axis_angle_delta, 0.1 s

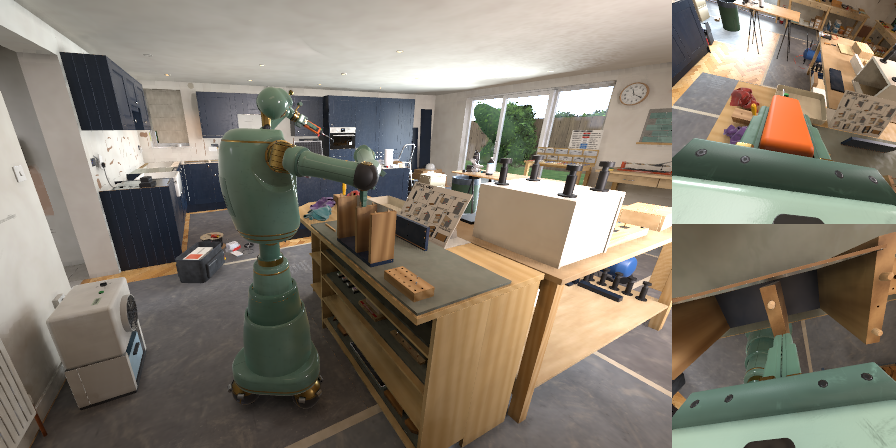R 385 -232 1112, 0 0 -100, -1 -100 0, 0. L 442 495 1440, 88 2 -48, 1 -100 -2, 42. Base. Camera -253 -1272 1431, 41 85 -32, 90 -44 -1

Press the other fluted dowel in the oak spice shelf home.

right position: 0.2 0.0 0.4; rotation: -0.35 0.93 0.08 0.4; gripper: 0.5
left position: 0.0 -0.1 0.0; rotation: 0.18 -0.98 -0.01 0.1; gripper: 3.2
base: 0.0 0.0 0.0
